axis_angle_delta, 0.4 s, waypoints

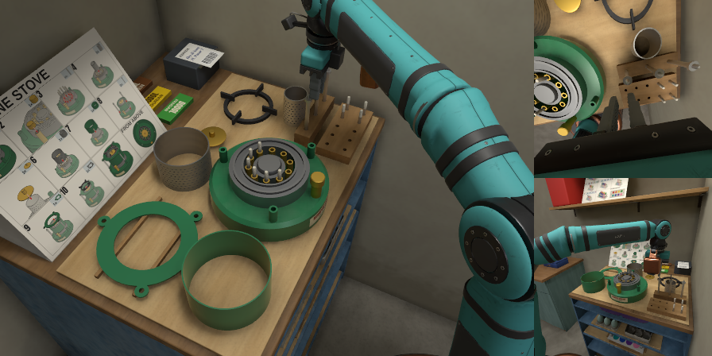R 421 -573 183, 1 1 -100, -25 -97 -1, 17. Camera 366 248 827, 13 -64 -75, -98 -20 0

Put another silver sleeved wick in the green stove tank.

position: -6.2 -8.7 -5.9; rotation: -0.70 0.68 -0.21 0.5
